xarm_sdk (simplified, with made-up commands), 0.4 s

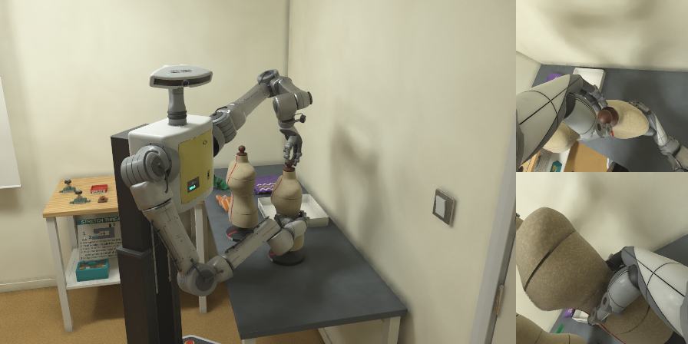R 359 317 198, -63 77 -7, 77 63 0, 88, tips 10 -4 134, 25 100 135, 6 100 135, -11 104 132. L 351 332 426, -5 -35 -93, -15 -92 36, 35, tips 14 -25 134, 26 -76 135, 7 -76 135, -11 -43 71. Base. Camera 893 -1259 985, -37 86 -34, 92 39 0
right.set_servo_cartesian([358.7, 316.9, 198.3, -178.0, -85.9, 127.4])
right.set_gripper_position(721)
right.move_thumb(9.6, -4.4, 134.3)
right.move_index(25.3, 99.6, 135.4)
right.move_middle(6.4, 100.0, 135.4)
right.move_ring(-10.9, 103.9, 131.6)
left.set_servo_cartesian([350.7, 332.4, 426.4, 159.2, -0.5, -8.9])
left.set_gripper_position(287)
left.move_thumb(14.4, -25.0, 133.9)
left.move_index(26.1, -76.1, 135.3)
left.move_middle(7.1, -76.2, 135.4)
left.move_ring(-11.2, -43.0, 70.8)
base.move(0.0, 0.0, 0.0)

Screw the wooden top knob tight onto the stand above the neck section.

right.set_servo_cartesian([357.4, 316.9, 198.4, -179.4, -86.0, 128.8])
right.set_gripper_position(598)
right.move_thumb(7.6, 17.7, 136.3)
right.move_index(24.8, 81.6, 135.4)
right.move_middle(6.2, 90.4, 135.0)
right.move_ring(-11.1, 101.4, 131.9)
left.set_servo_cartesian([347.2, 332.2, 425.9, 159.6, 0.0, 43.3])
left.set_gripper_position(286)
left.move_thumb(14.0, -24.6, 133.8)
left.move_middle(7.0, -76.3, 135.3)
left.move_ring(-11.2, -43.6, 70.3)
base.move(0.1, 0.0, 0.0)
